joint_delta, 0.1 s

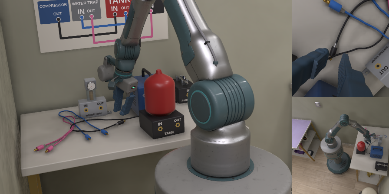R joints -33 32 110 12 22 64, 505 330 65, 18 21 -96, 64 71 28, 23. Torso joints 130. Base. Camera -913 107 606, 94 8 -33, 6 -100 -5

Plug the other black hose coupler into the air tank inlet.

R483513512451465601500 B500500500
